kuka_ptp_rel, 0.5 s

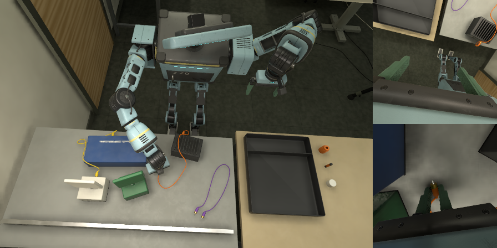R joints 120 14 -125 63 -68 63 16, 611 -140 14, -1 0 -100, -44 90 0, 18. L joints 21 135 35 108 142 -96 38, 351 306 433, 0 0 -100, 0 -100 0, 110. Torso joints 426. Base. Camera 913 -42 1234, -44 3 -90, -4 100 5

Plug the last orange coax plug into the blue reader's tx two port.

R: PTP_REL {A1 1.37, A2 0.65, A3 0.34, A4 1.39, A5 0.12, A6 0.82, A7 0.00}
R: GRIP(0.0)
